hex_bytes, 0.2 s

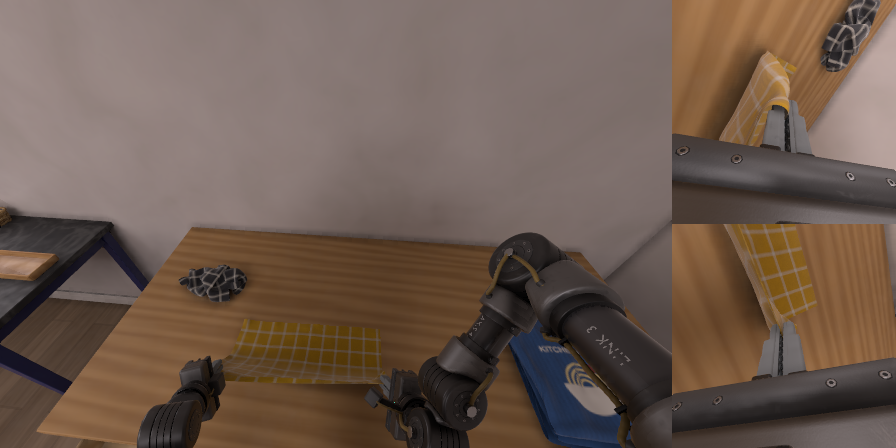R 117 686 213, -20 76 62, 18 -59 79, 2. L -295 689 249, -10 70 71, -22 -71 67, 2. Base. Head 7 41. Camera 1649, 0 66 75, 100 0 0

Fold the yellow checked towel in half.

800800800800800800FED7FD7FB7FE800800800FE6800800800800800
